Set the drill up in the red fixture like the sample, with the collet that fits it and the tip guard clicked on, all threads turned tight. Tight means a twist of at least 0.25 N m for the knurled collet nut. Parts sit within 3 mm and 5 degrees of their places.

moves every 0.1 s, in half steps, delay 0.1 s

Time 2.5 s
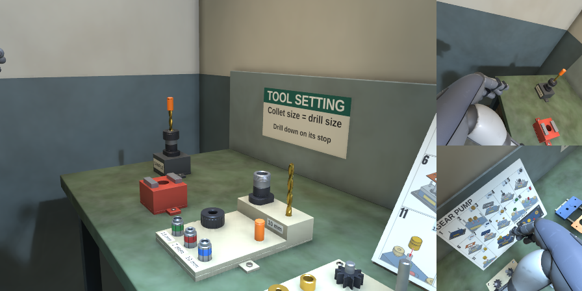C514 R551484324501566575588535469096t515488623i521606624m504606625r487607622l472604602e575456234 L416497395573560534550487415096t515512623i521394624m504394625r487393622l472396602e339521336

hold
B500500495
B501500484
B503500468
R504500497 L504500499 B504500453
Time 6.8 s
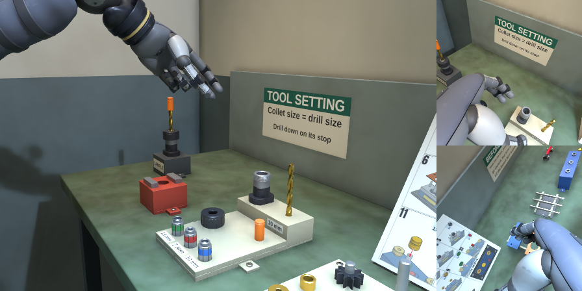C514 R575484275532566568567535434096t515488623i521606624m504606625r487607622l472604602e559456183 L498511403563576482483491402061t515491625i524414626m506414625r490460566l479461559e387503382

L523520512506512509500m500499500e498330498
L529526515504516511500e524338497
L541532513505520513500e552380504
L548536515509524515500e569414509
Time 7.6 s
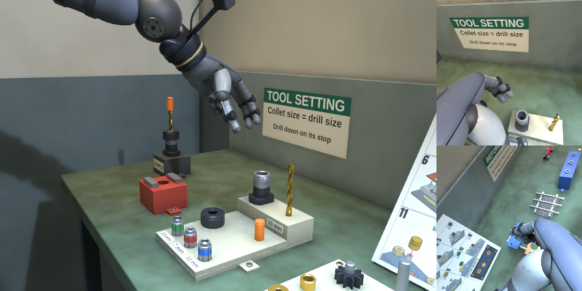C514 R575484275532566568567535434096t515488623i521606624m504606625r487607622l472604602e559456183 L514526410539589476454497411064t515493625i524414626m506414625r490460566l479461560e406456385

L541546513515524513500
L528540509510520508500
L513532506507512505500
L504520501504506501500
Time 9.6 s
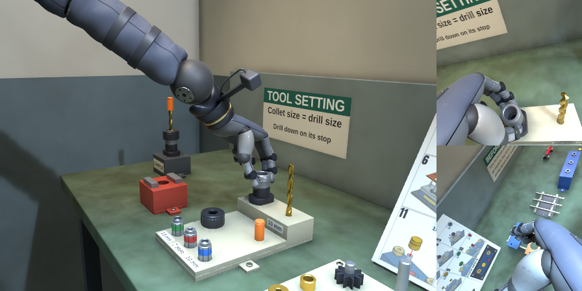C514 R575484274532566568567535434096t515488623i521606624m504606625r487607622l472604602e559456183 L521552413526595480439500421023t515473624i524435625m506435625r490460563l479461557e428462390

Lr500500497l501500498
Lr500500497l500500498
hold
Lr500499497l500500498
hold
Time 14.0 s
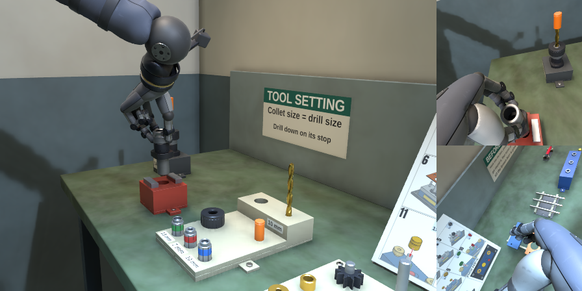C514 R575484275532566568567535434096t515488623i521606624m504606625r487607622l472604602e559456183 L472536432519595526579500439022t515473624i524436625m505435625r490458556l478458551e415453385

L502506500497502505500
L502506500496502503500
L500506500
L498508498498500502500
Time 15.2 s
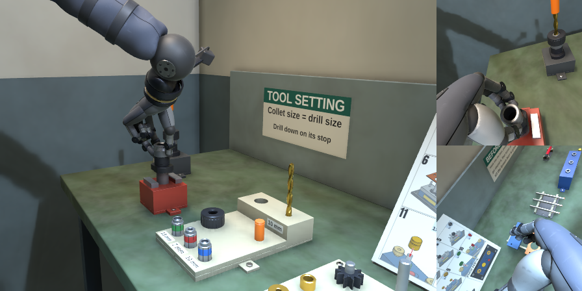C514 R575484275532566568567535434096t515488623i521606624m504606625r487607622l472604602e559456183 L472543432516596522579501438022t515473624i524436625m505435625r490458556l478458551e420455387

L500506498
L500506498
L500508498
L500508498
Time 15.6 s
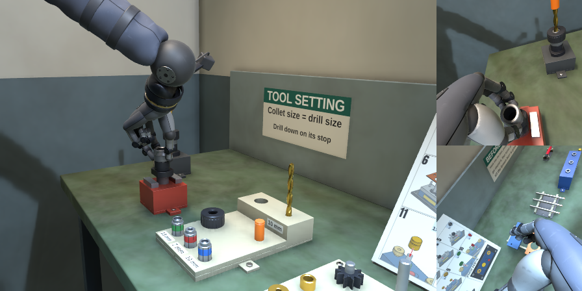C514 R575484275532566568567535434096t515488623i521606624m504606625r487607622l472604602e559456183 L472545432516596522579501438022t515473624i524436625m505435625r490458556l478458551e421456387

L500506498
L500506498
L500506498
L500506498
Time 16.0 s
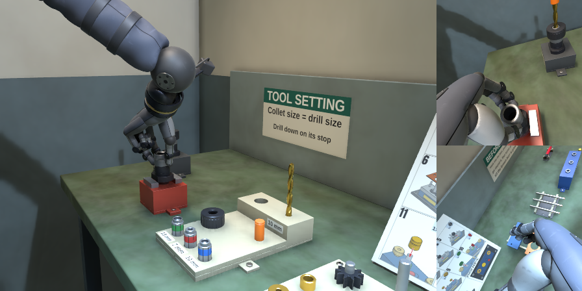C514 R575484275532566568567535434096t515488623i521606624m504606625r487607622l472604602e559456183 L472548432516596522579501438022t515473624i524436625m505435625r490458556l478458551e422457388

L500506500t505472490i497516495r500499500
hold
L500498498
hold
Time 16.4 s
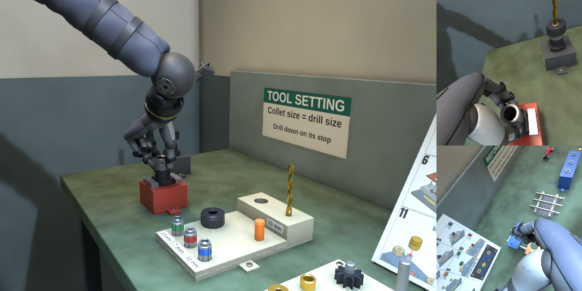C514 R575484275532566568567535434096t515488623i521606624m504606625r487607622l472604602e559456183 L472550432516596522579501438022t516473624i524436625m505436625r490457556l478458551e422457388

hold
Lt502485496i498508497m500507497
L500496498t499500500i500501500m500501500
L500484498t500502500i500499500m500499500
L500472498t500503500i500498500m500497500
L501462494500506500500t500503500i500496500m500496500
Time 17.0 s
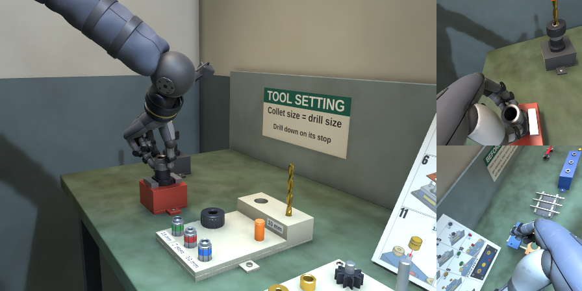C514 R575484275532566568567535434096t515488623i521606624m504606625r487607622l472604602e559456183 L472548432516596522578501438027t515476624i524434626m505434626r490457556l478458551e421456388

L504460487500516500500t500506500i500491500m500492500r500501502l500501501
L511468470500528500500r500500504l501503503
L517478450498540500500t500503500m501495500r500501504l501502505e465484486
L526488432498550500500i499498500r500503504
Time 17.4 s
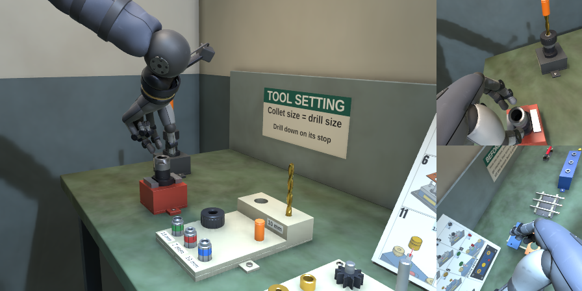C514 R575484274532566568567535434096t515488623i521606624m504606625r487607622l472604602e559456183 L474541428519596521571501429039t515481624i524427626m505427625r490458558l478460552e416454386

L532494421500556500500r500502504l500500502
L533502416500560500500r500501505l500500502
L533508418498560500500
L533512418498560500500l500500502
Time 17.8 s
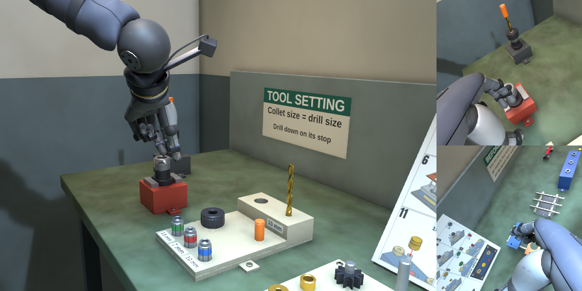C514 R575484274532566568567535434096t515488623i521606624m504606625r487607622l472604602e559456183 L480539412525596511536501407041t515481624i524425626m506425626r490460563l479461556e409452384

L533514418498560500500l500500502
L533518418498560500500e498504500
L534522420500560500500
L534526422500558500500
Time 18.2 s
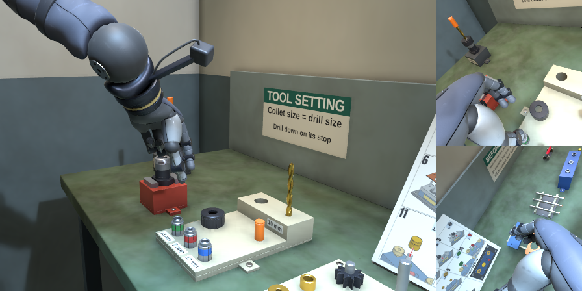C514 R574484275532566568567535434096t515488623i521606624m504606625r487607622l472604602e559456183 L488542393526596498491500400041t515481624i523425626m506425626r490460566l478461559e406454384

L533532427498556500500
L527536438498550500500
L520536454500542500500
L511534473500530500500
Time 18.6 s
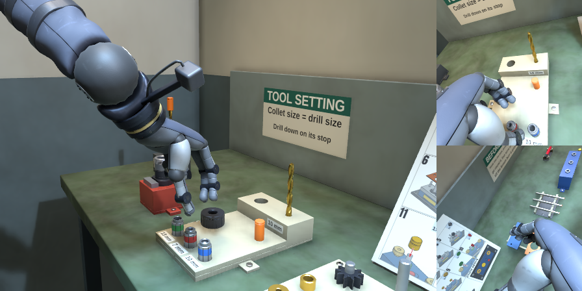C514 R575484275532566568567535434096t515488623i521606624m504606625r487607622l472604602e559456183 L494549377522597488451500413041t515481624i523425626m506425626r490460566l478461559e410457386

L506526491498516500500
L502514500500506498500e505506503
hold
L500500498500500500500
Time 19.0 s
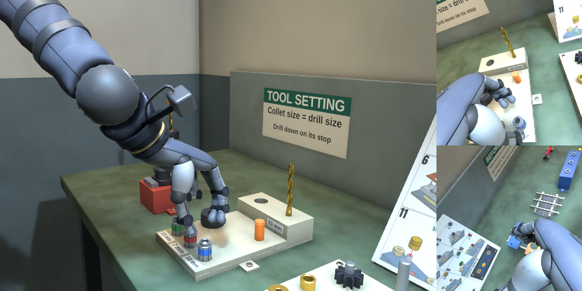C514 R575484275532566568567535434096t515488623i521606624m504606625r487607622l472604602e559456183 L496555373520597485439500421041t515481624i523425626m506425626r490460566l478461559e412460388

hold
L500500500
hold
hold
L498500502
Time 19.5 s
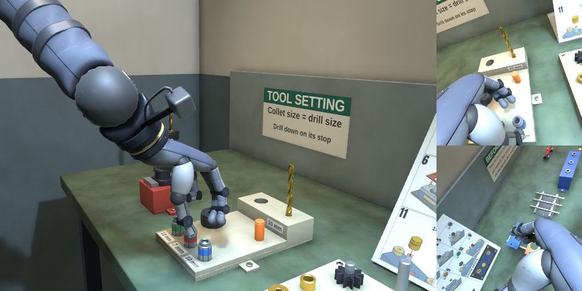C514 R575484275532566568567535434096t515488623i521606624m504606625r487607622l472604602e559456183 L496555373520597485438500421041t515481624i523425626m506425626r490460566l478461559e413460388

hold
hold
hold
L500510500t500495500i500506500m500505500
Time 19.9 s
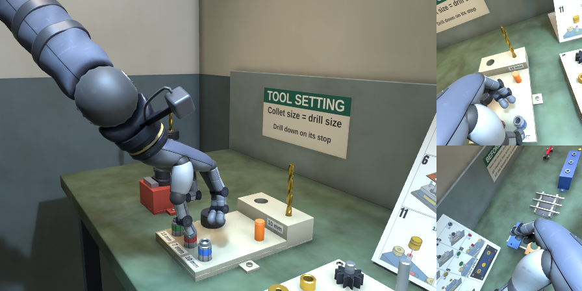C514 R575484275532566568567535434096t515488623i521606624m504606625r487607622l472604602e559456183 L496555373520597485439500421041t515481624i523425626m506425626r490460566l478461559e412460388

L500520500
L500528500i500506500m500505500
L500532500t500496500i500507500m500506500
L500526500i500507500m500505500
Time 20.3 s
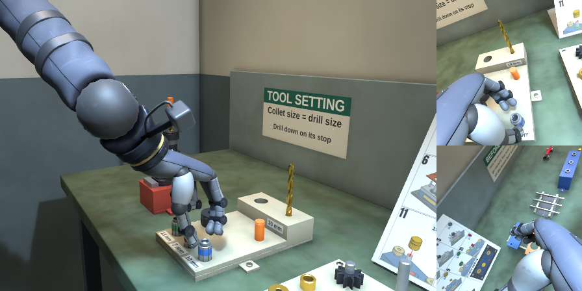C514 R575484275532566568567535434096t515488623i521606624m504606625r487607622l472604602e559456183 L496561373520597484438500421029t515476624i523432626m506431626r490460566l478461559e414464390

L500518500t500496500i500507500m500506500
L500510500t500496500i500507499m500506499
Lt500496500i500507500m500506500
Lt500496500i500506500m500505500
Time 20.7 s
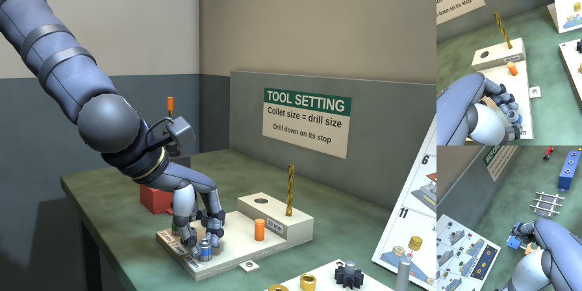C514 R575484275532566568567535434096t515488623i521606624m504606625r487607622l472604602e559456183 L496563373520597485439500421018t515472624i524440626m506438625r490460566l478461559e415466390

Lt500496500i500500499m500505500
Lt500499500i500503499m500501500
Lt500495499i499505499m500502499
Lt500492498i499507499m500503498r500500497l501499498
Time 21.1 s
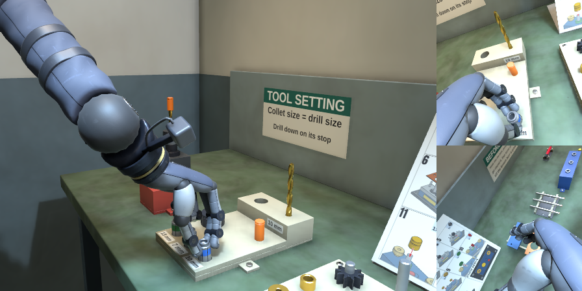C514 R575484275532566568567535434096t515488623i521606624m504606625r487607622l472604602e559456183 L496563373520597485439500421014t515471625i524443626m506441626r490460566l478461559e415466390

hold
Lt501491498i499507498m500505498r500500497l501499497
Lr500500497
L498498498t501491498r500500497l500500498
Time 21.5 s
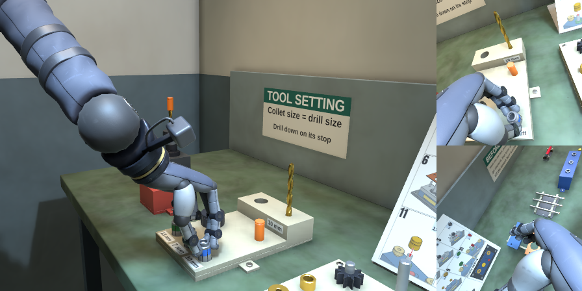C514 R575484275532566568567535434096t515488623i521606624m504606625r487607622l472604602e559456183 L496563373520597485439500421013t515470625i524444626m507441625r490460563l479460556e415467390

L498486498r500500497l500500498
L498472500500496500500
L496458509500484500500t501490497r500499497l500499498
L492446520500470500500
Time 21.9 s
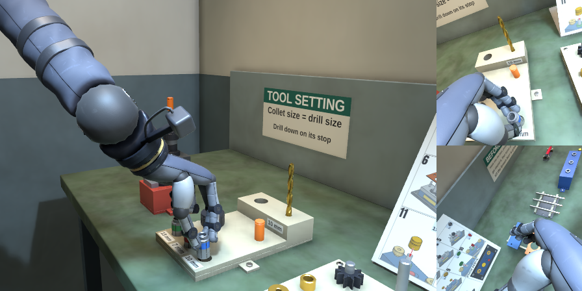C514 R575484275532566568567535434096t515488623i521606624m504606625r487607622l472604602e559456183 L496559374521597485441500419012t515471625i524444626m507442625r490460560l479460554e414465390

L485440538500460500500e480462481
L478442555500454500500t502489497r499499498l500499498e476462480
L472446566500450500500t502488497m499505498
L469452571500448502500t502487496i498507497
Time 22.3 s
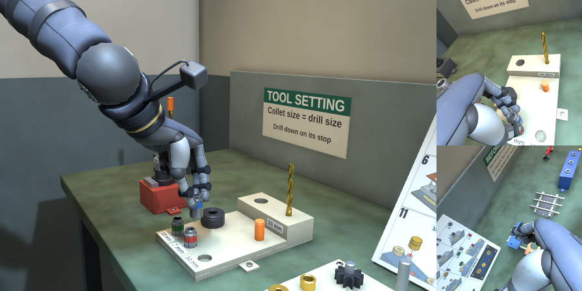C514 R575484274532566568567535434096t515488623i521606624m504606625r487607622l472604602e559456183 L492547383525597492468500405012t515470624i524444626m507442625r490458557l478458552e409458386

L469460575500448502500r500499499
L470462577500448502500
L468466577500448500500t502488497i498508497
L468470579500448500500e504480491
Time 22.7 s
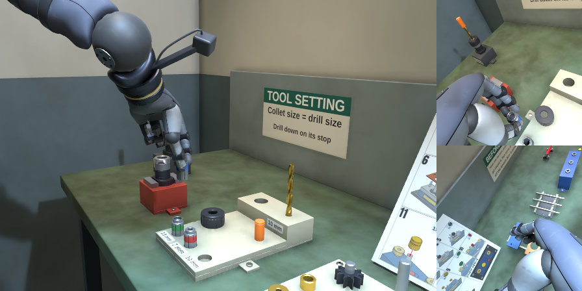C514 R575484275532566568567535434096t515488623i521606624m504606625r487607622l472604602e559456183 L484537402526597503512500401012t516470624i524444626m506442625r490458556l478458551e403454383

L468474579500450502500e513482495
L468476579502450502500e518488499
L468484579502450502500e521490502
L470492577500452500500
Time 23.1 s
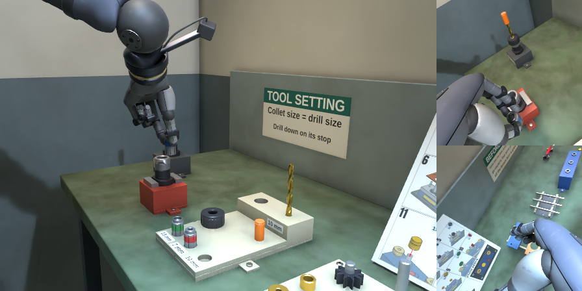C514 R575484274532566568567535434096t515488623i521606624m504606625r487607622l472604602e559456183 L478532418523597511544500410012t516470624i524444626m506442625r490458556l478458551e405451382

L475502564500460500500
L481512548500468502500
L489518529502478502500
L496520511502488500500
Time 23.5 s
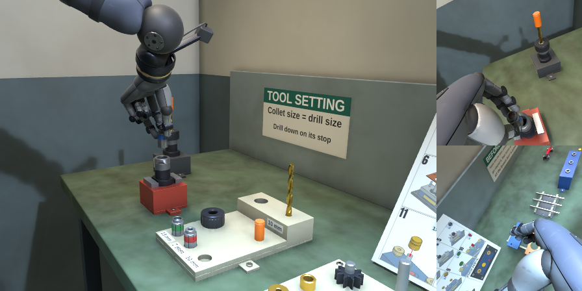C514 R574484275532566568567535434096t515488623i521606624m504606625r487607622l472604602e559456183 L473534431518597517568500426012t516470624i524444626m506442625r490458556l478458551e411451384

L498512502
hold
L500500498500500500500
hold
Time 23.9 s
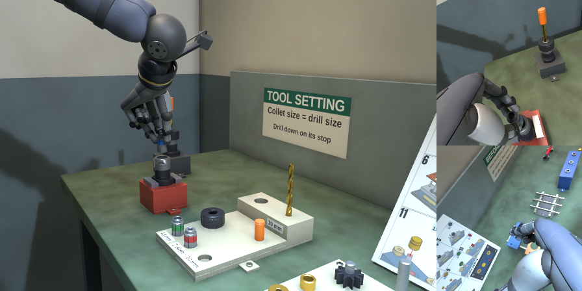C514 R575484275532566568567535434096t515488623i521606624m504606625r487607622l472604602e559456183 L472536432518597518570500429012t516470624i524444626m506442625r490458556l478458551e413452385

L500500500
L500504500498500500500
L498508502496500501500
L498510502496500501500
L498510502496500501500
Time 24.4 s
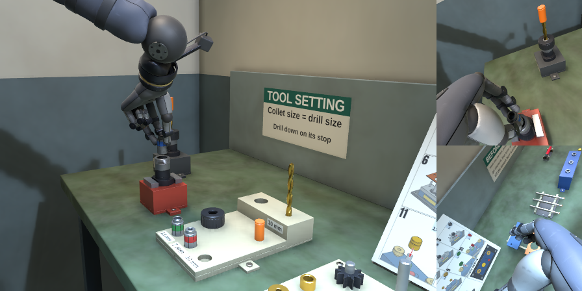C514 R575484275532566568567535434096t515488623i521606624m504606625r487607622l472604602e559456183 L472537432518597517570499429012t516470624i524444626m506442625r490458556l478458551e414453385

L498510500
L500510500
L500510500
L500510500t500487496r500499500
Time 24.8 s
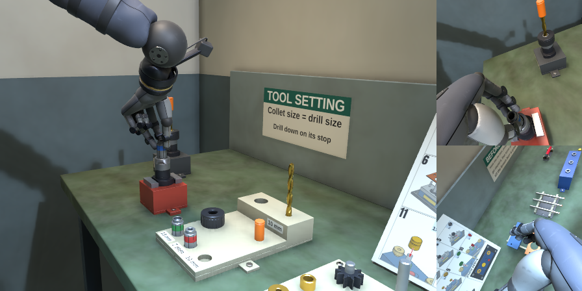C514 R575484275532566568567535434096t515488623i521606624m504606625r487607622l472604602e559456183 L472540432517597515570498429012t516470624i524444626m506442625r490458556l478458551e415454386

L500510498
L500510498
L500510500
L500508500
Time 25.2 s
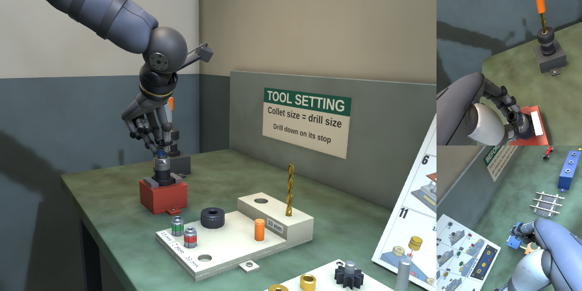C514 R575484275532566568567535434096t515488623i521606624m504606625r487607622l472604602e559456183 L472542432517597515570498429012t515470624i524444626m506442625r490457556l478458551e415454386

L500504500
Lt501491498i498507498m500504498
hold
hold
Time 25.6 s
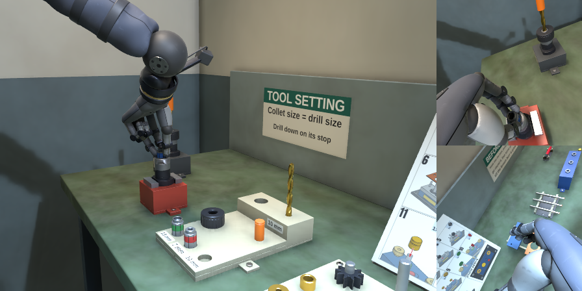C514 R575484275532566568567535434096t515488623i521606624m504606625r487607622l472604602e559456183 L472543432517597515570498429012t515470624i524444626m506442625r490457556l478458551e416455386

Lt501495499i500503499m500502500
L500496498t500499500i501500500m500500501
L500484498t500501500i500498500m500498500
L502474498t500502500i500497500m500497500
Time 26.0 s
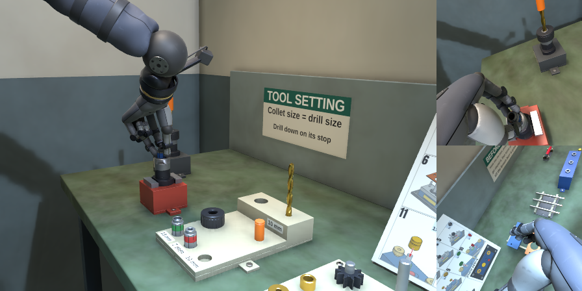C514 R575484275532566568567535434096t515488623i521606624m504606625r487607622l472604602e559456183 L472542432517597515570498429014t515471625i525443626m506441626r490457556l478458551e415454386

L512472486498502502500t500503499i499496499m500496499
L525474471495504505500t500507500i500489500m500491500r500501502l500501501
L544486453493506507500t500515500i500481500m500484500r500500504l501502505
L559498438492506510500t500521500i500476500m500478500r500501505l500501503
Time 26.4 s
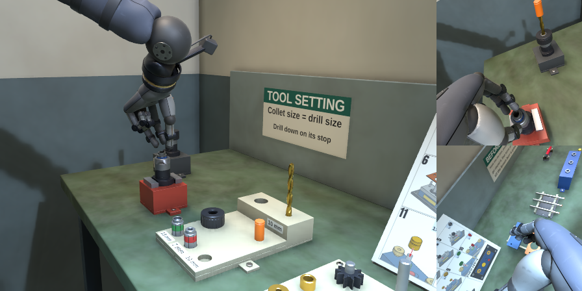C514 R574484275532566568567535434096t515488623i521606624m504606625r487607622l472604602e559456183 L474537429516598513569498428022t515475624i524438626m506436625r490457556l478458551e417452385

L568512428492508510500t500515500i500482499m500483500r500503505l501502504
L569524426492508510500t500507500r500503504l501502503e583500498
L566538428492508512500r500502503e582520505
L559550436492508512500m500499500r500500502l500500502e582528503
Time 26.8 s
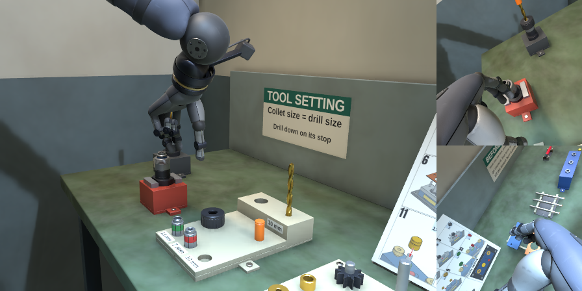C514 R575484274532566568567535434096t515488623i521606624m504606625r487607622l472604602e559456183 L490540412508600506565500424064t515493624i524414625m506415626r490460563l479461557e438450385

L546558451492508510500r500500502e566538506
L531558468493506507500l500500501e547544509
L515548485495504505500r500500502l500500501
L505534495l500500501
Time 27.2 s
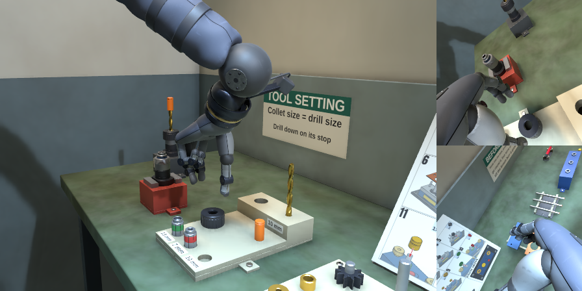C514 R575484275532566568567535434096t515488623i521606624m504606625r487607622l472604602e559456183 L499553402500600501561500421064t515493624i524414625m506414626r490460565l479461558e450459386

L500516498
hold
L500500500
hold
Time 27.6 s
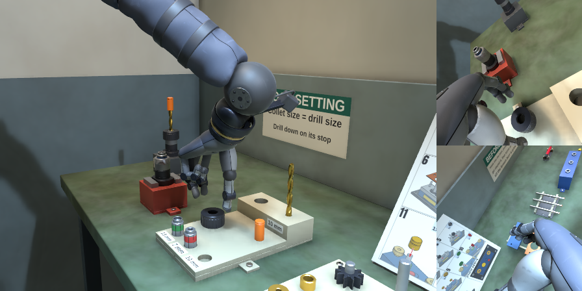C514 R575484275532566568567535434096t515488623i521606624m504606625r487607622l472604602e559456183 L499556401500600500560500420064t515493624i524414625m506414626r490460566l478461559e451460386

L500502502t500496500i499505500m500504500
L500508502500502500500i499506500m500505500
L500518502t500496500i500506500m500505500
L502528502t500496500i500505500m500505500
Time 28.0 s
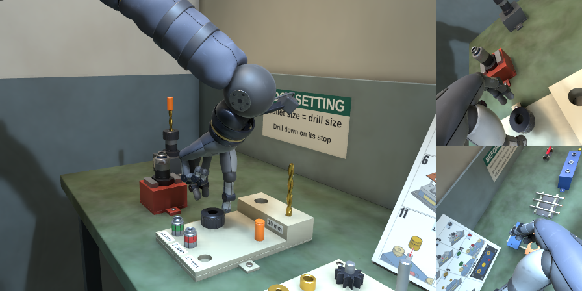C514 R575484275532566568567535434096t515488623i521606624m504606625r487607622l472604602e559456183 L499558402500600500560500420055t515489625i523419625m506419626r490460566l478461559e452461386

L502534500t500496500i500505500m500505500
L500528500t500496500i500505500m500505500
L500520500t500496500i500505500m500506500
Lt500496500i500505500m500506500
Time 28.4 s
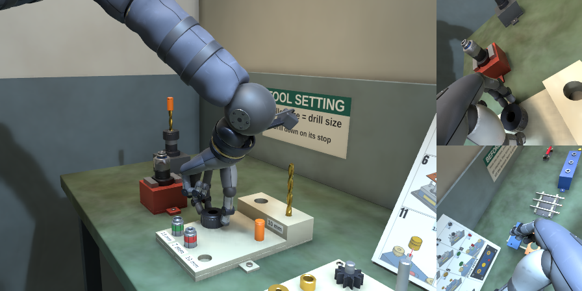C514 R575484275532566568567535434096t515488623i521606624m504606625r487607622l472604602e559456183 L499564402500600500560500420046t515485625i524424625m506424626r490460566l478461559e454464386

Lt500496500i500504500m500506500
L500500500t500495500i500504500m500503500
Lt500495500i500504500m500500499
Lt500500499i500504500
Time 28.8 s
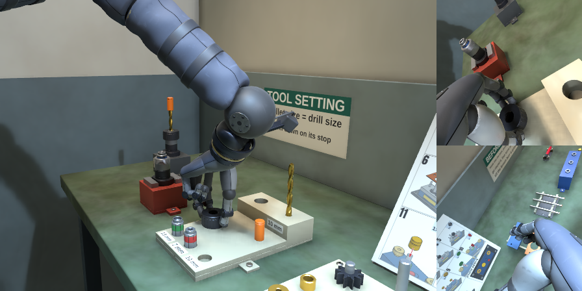C514 R575484275532566568567535434096t515488623i521606624m504606625r487607622l472604602e559456183 L499564402500600500560500420038t515482625i524430625m506429626r490460566l478461559e454464386

Lt500496499i500501500m500503499
Lt501490498i499504499m500507499r500499498l501499499
Lt502482497i499506498m500509498r500500497l501500497
Lt502481496i499507498m500509497
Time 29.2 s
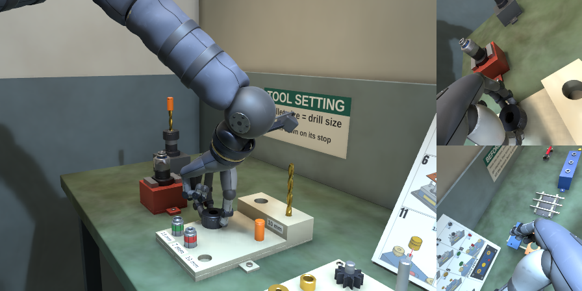C514 R575484275532566568567535434096t515488623i521606624m504606625r487607622l472604602e559456183 L499565402500600500560500420035t515481624i523431625m506430625r490460565l479461559e454464386

Li499507498r500500497l501500497
L498498500m500509497r500500497
L498488500500494500500r500500497l500500498
L498476500500486500500r500500497l500500498
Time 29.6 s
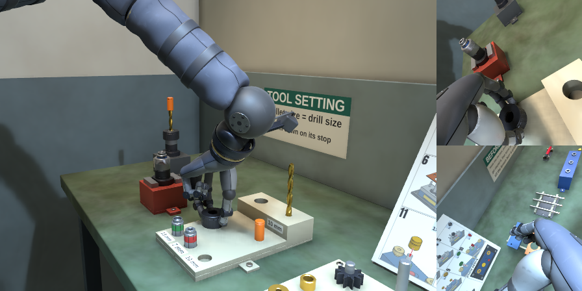C514 R575484275532566568567535434096t515488623i521606624m504606625r487607622l472604602e559456183 L499564402500600500560500420034t515480624i523431625m506430625r491460562l479461555e454464386

L495462505500474500500
L490452512500460500500t501483496r500500497l500499498
L482446524500450500500
L473444532500444500500
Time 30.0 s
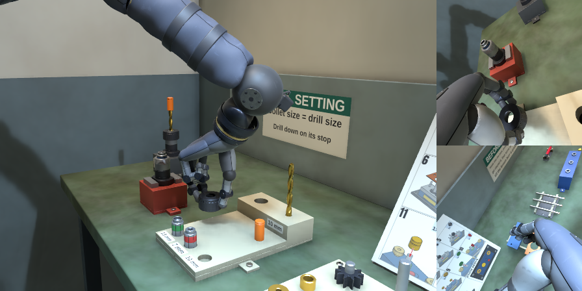C514 R575484274532566568567535434096t515488623i521606624m504606625r487607622l472604602e559456183 L497554405500600500581500441034t515480624i523431625m506430625r491460558l479460553e452461386

L466446537500440500500r499499499l500499499
L463452540500438500500
L462458544500438500500
L458462547500440502500t500483497r500499499l500499499
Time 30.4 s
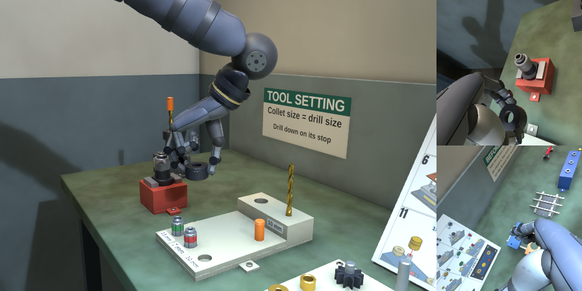C514 R575484275532566568567535434096t515488623i521606624m504606625r487607622l472604602e559456183 L489543413500600500599500483034t515480624i523431625m506430625r490459557l478459552e447460387

L458466547500440502500e490502502
L456468547500440500500e494500501
L456472549500440500500r500498499e500500500
L456478549500442500500e503510504
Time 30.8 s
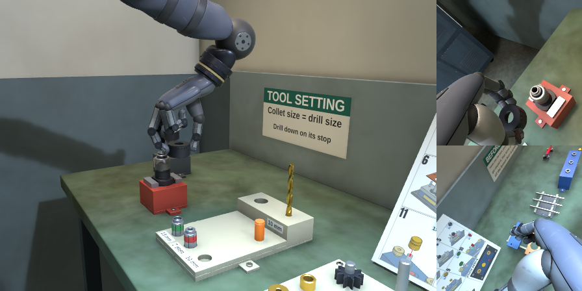C514 R575484275532566568567535434096t515488623i521606624m504606625r487607622l472604602e559456183 L481537423500600500597500523034t515480624i523431625m506430625r490459556l478458551e446460387

L462488544500450500500
L468500537500460500500
L480510522502472502500
L489516508502484502500
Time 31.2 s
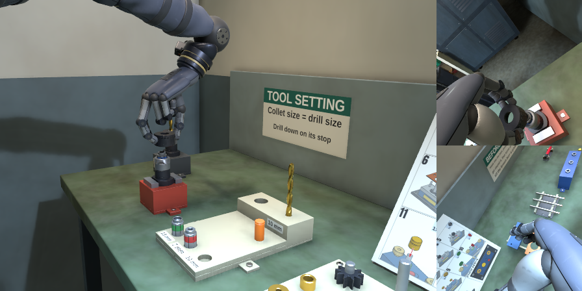C514 R575484275532566568567535434096t515488623i521606624m504606625r487607622l472604602e559456183 L473536432500600500583500556034t515480624i523431625m506430625r490457556l478458551e446464389

Le506502501
L500502500500498500500
hold
hold
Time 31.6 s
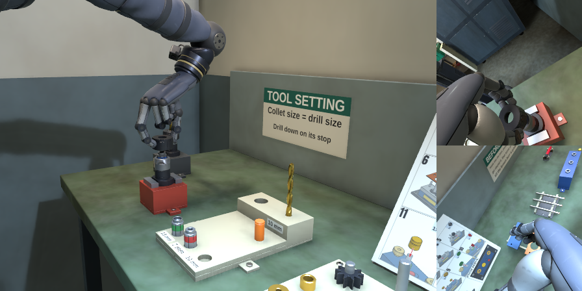C514 R575484274532566568567535434096t515488623i521606624m504606625r487607622l472604602e559456183 L472538432500600500580500560034t515480624i523431625m506430625r490457556l478458551e447465389

L500500500
L500504500
L500508498500498498500
L500508498
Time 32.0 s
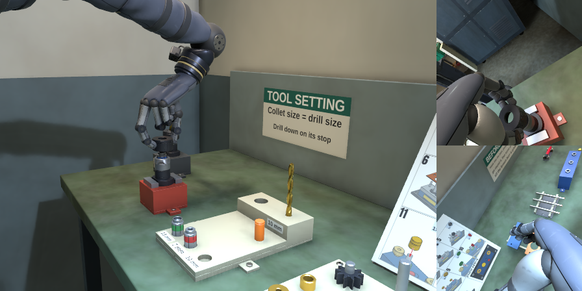C514 R575484275532566568567535434096t515488623i521606624m504606625r487607622l472604602e559456183 L472538432500600500580500560034t515480624i523431625m506430625r490457556l478458551e447466389

L498510500500496498500
L498510500500496498500
L498510500498496498500
L498510500e509500496
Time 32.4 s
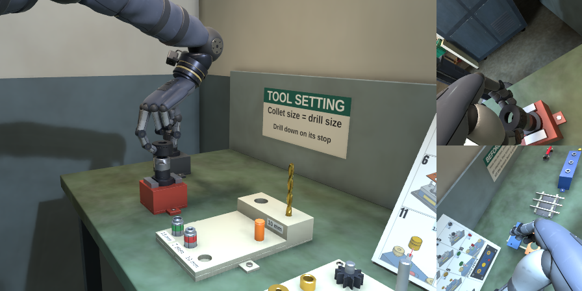C514 R575484275532566568567535434096t515488623i521606624m504606625r487607622l472604602e559456183 L472541432501600500578499562034t515480624i523431625m506430625r490457556l478458551e446467389

L498510500e513494493
L500508500e513496495
L500510498e511498496
L500510498e517494493
